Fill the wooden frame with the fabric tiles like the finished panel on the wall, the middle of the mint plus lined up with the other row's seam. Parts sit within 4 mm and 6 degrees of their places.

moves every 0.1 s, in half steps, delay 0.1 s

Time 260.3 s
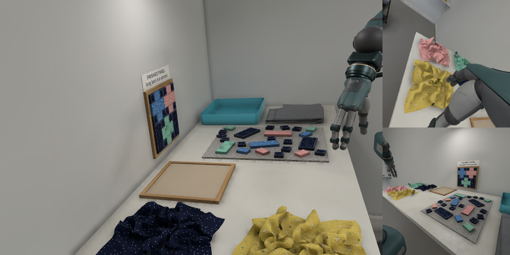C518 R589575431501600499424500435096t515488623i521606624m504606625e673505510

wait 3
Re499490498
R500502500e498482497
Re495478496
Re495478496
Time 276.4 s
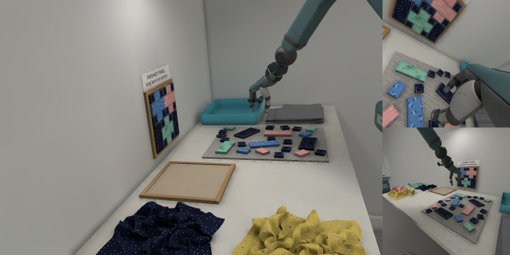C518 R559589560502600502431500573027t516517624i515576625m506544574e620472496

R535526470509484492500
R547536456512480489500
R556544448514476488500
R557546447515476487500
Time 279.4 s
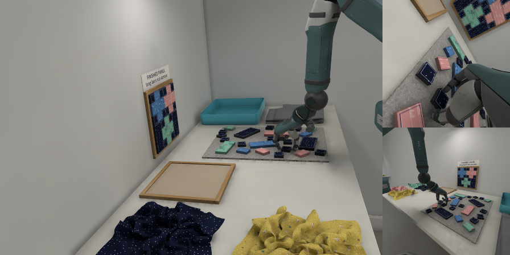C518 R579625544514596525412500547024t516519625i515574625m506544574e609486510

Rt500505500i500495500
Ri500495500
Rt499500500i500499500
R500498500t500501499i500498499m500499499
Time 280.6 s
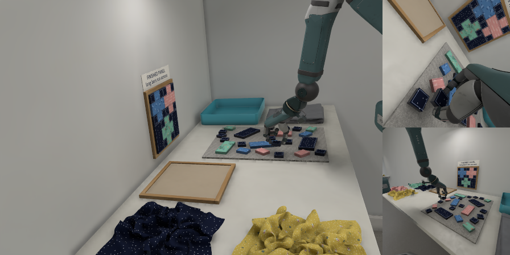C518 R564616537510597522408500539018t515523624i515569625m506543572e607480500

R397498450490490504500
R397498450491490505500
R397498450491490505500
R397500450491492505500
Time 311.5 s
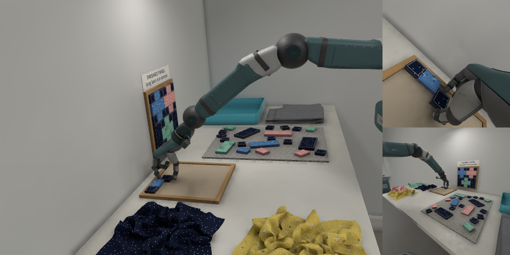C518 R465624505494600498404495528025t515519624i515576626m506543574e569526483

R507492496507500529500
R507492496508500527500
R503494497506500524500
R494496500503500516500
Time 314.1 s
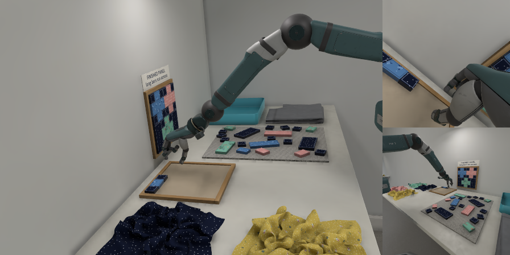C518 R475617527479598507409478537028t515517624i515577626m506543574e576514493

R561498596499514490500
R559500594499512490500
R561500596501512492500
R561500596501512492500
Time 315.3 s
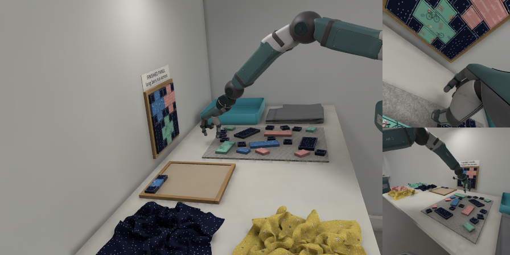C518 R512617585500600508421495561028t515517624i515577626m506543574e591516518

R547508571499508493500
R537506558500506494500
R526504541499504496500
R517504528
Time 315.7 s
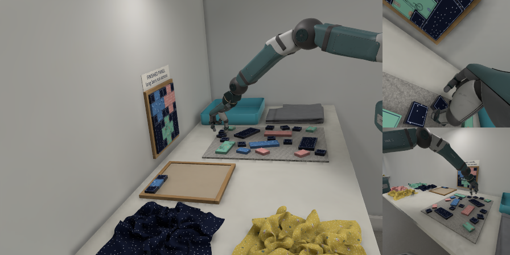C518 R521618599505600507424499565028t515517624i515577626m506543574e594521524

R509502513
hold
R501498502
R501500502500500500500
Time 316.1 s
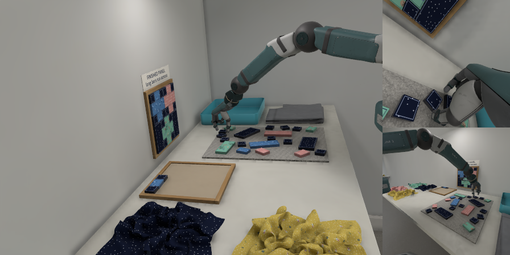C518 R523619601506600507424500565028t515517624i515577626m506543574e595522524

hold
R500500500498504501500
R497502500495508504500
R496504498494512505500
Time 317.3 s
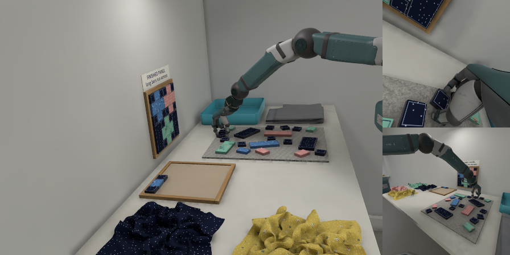C518 R521625601501600500433500574028t515517624i515577626m506543574e594527525

Rt501505500i500494500
hold
Rt500505500i500494500
Rt500504500i500494500
Rt500504500i500494500
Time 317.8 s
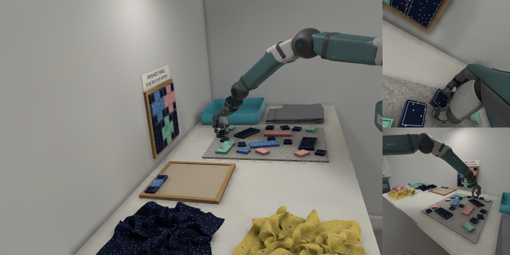C518 R521625601501600500433500574019t515522624i515570626m507543574e594527525

Rt500499500i500498500
Rt500501500i500498499m500500499
Rm500500498
R500494500t500504499i500497499
R500486500
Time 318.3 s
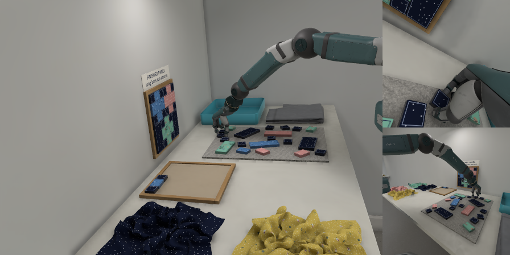C518 R521625601501600500433500574019t515521625i515568625m507543573e594527525

R498472494
R491462484500498500500
R478462463500494500500m500500499
R461472438500490500500
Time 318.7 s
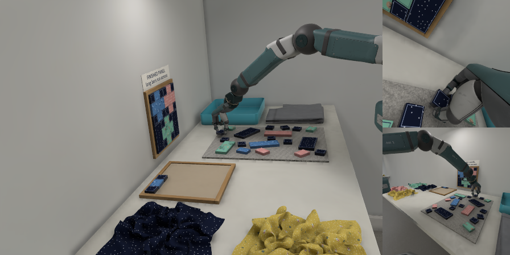C518 R520618599500600500432500573018t515522624i515568625m507543572e594521523

R448486420500486500500
R445496410500484500500
R442500407500484500500
R442500407498484501500
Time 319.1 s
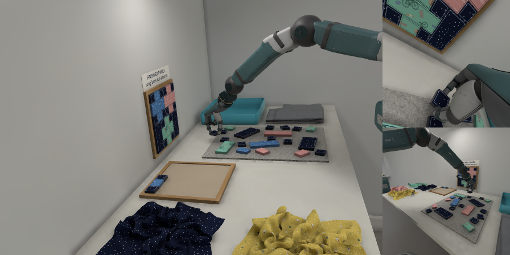C518 R510616582500600501425500566018t515522624i515568625m507543572e589515515

R441502406498484501500
R441502406500484500500
R441502406499484498500
R442500404499484498500
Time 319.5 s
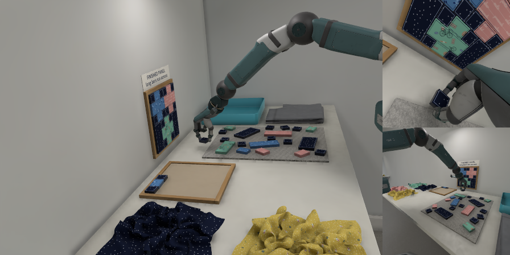C518 R498616563500600500418500557018t515522624i515568625m507543572e583514507

R442500404500484500500
R441502406498484501500
R441502406498484501500
R441502406500484500500
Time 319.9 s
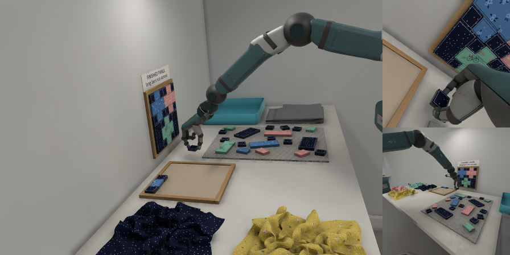C518 R486616544500600499412500547018t515522624i515568625m507543572e578515499

R442502404500484500500
R444504406500484500500
R447508413500486500500
R454518426500488500500
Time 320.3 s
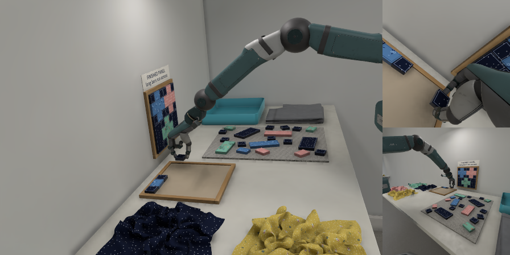C518 R475617525500600499407500536018t515522624i515568625m507543572e573520491

R467528447498492501500
R482536471
R494532487500498500500
R499518496
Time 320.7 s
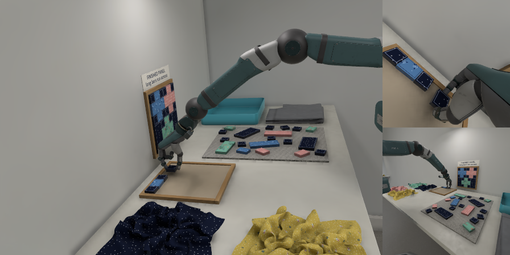C518 R469623516500600499405501532018t515522624i515568625m507543572e570527488

R499506498501500502500
R500502500
hold
hold
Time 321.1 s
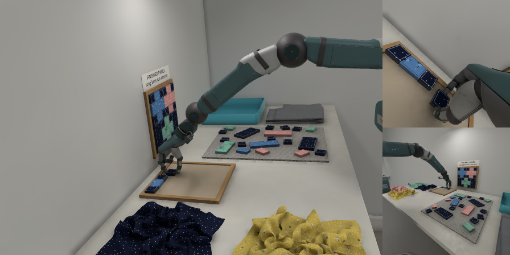C518 R469625516500600499405500531018t515522624i515569625m507543572e570527488

hold
R498496494500500500500
R494494490498500501500
R494496487
R495500488
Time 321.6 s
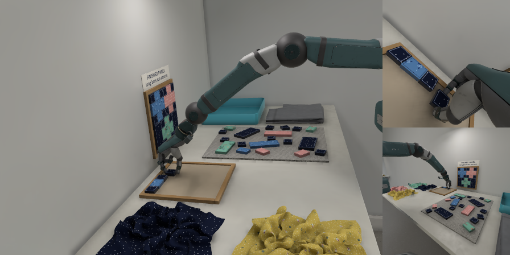C518 R468624514499600499405500531018t515522624i515569625m507543572e570527487

hold
R499502496t500502500i500498500
Rt500501500i500499500
R500502500t500499500i500501500
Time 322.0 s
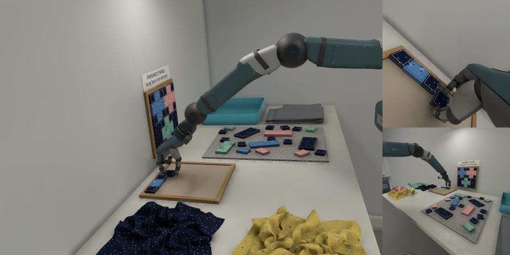C518 R468624513499600498405500531019t515522624i515569626m507543572e570527487

Rt500497500i500503500
Rt500496500i500504500
Ri500505500
Rt500499500m500500501
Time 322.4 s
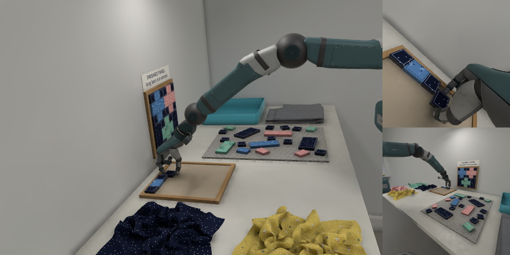C518 R467625513499600498405500531023t515519624i515572626m507543572e570528487

Rm500500502
hold
hold
Rm500500501
R502498499501500507500
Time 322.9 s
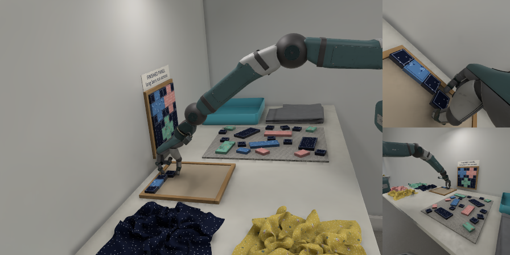C518 R467625513499600498405500531025t515519624i515575626m507543574e570528487

R504494499503500516500
R506492498507500523500
R506492498508500527500
R506492498508500527500
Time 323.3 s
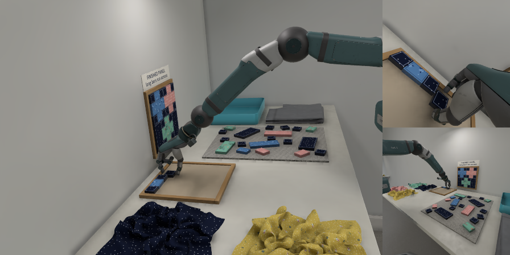C518 R468623513484599503406484531025t515519624i515575626m507543574e571522487

R504494499507500526500
R498496501
R490500504
R486500505500500500500
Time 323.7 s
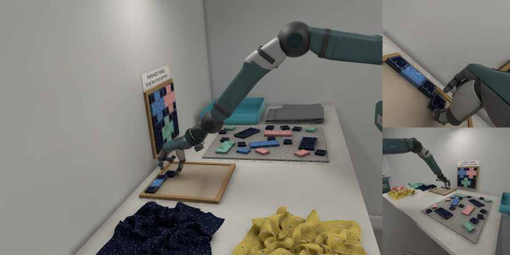C518 R467622513473596506409473530025t515519624i515575626m507543574e571521486

R487502503
R488498505
R488500505
R488500505
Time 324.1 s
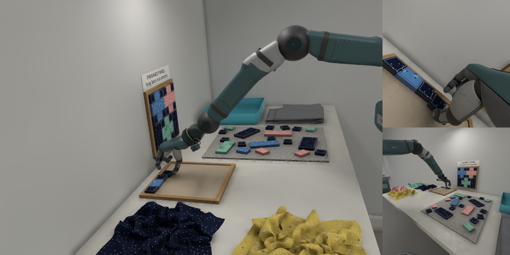C518 R464622514473596506409473530025t515519624i515575626m507543574e571523487

R491500502
R494498502
hold
R500500500
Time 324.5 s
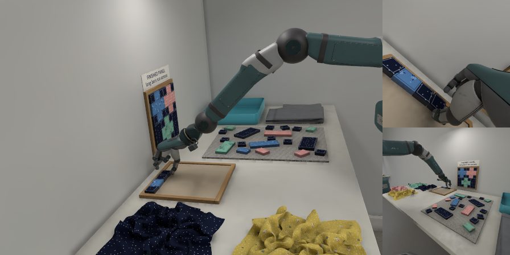C518 R463622515473596506409473530025t515519624i515575626m507543574e570524487

hold
hold
R504492499
R510482499
R521474503502500499500
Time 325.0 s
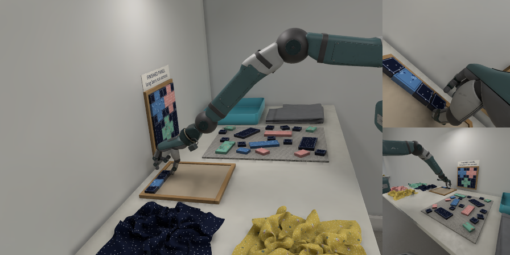C518 R464621515473596506409473530025t515519624i515575626m507543574e571522487

R535474509505498496500t500494500i500506500
R561482518509496492500t500492500i500508500
R585490527511496488500
R602494531514496485500
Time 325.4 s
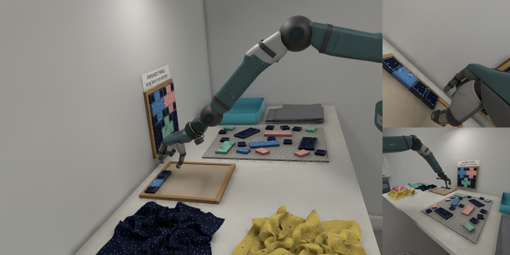C518 R473617517477597510407475528034t515513624i515581626m507543574e575511488

R608498532515494484500
R611500535517494485500
R611502535517494485500
R611502535517494485500
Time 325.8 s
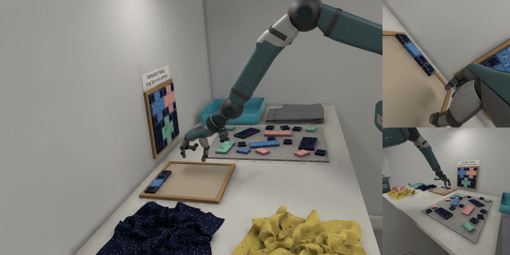C518 R496616524485597520404481521037t515511624i515583626m507543574e583499491

R611502535517494485500
R614500536517494485500
R612500537517494485500
R612502537517494485500
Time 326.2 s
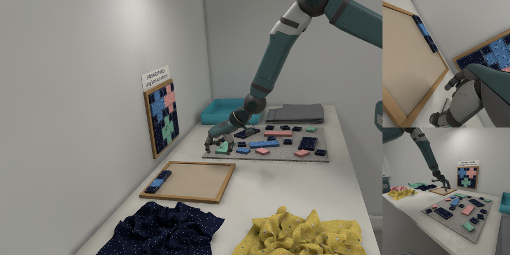C518 R519616531493595531402488515037t515511624i515583626m507543574e591491495

R612504537517496485500
R608506535518496487500
R601508533516498488500
R587510530515498490500
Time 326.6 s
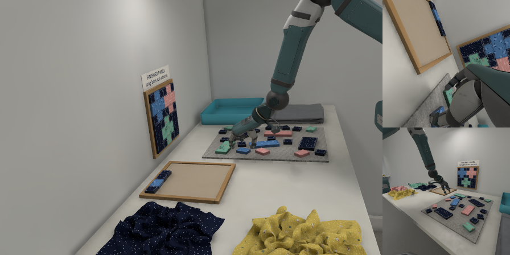C518 R541617538500591542401495511037t515511624i515583626m507543574e598487499

R572510524511500491500
R551506519508500493500
R533504513505500496500
R517502507
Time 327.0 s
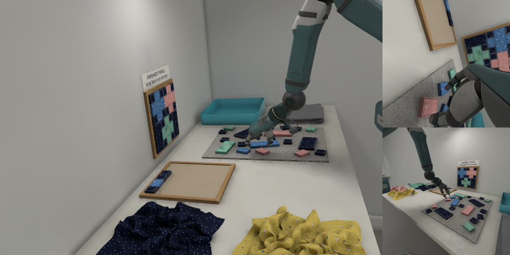C518 R555618542504587548401499510037t515511624i515583626m507543574e601486502

hold
R503500503500500500500
R501500502
R500502500
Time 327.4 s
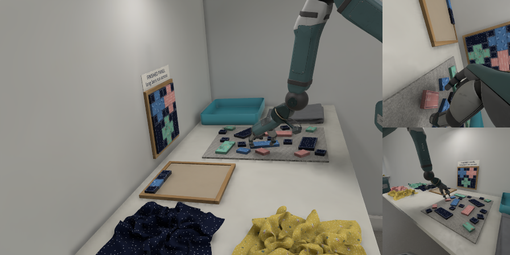C518 R556619543505587549401500510037t515511624i515583626m507543574e601486503

R500508500
R501514502497502500500
R501522502
R500526500
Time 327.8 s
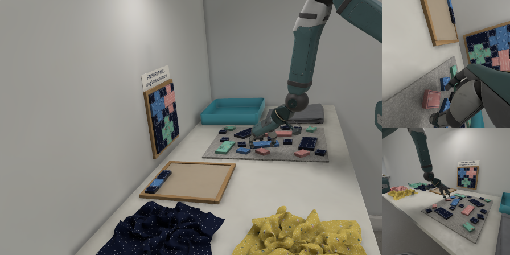C518 R556621543506587548401500511037t515511624i515583626m507543574e600488504

R502522499
R500514500
R500506500
hold
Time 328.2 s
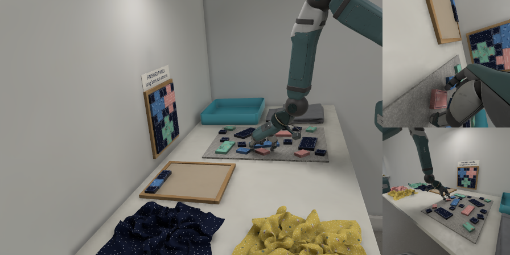C518 R556625543506588548401500511037t515511624i515583626m507543574e598491505

hold
Rt500513500i500488500
hold
Rt500512500i500488500
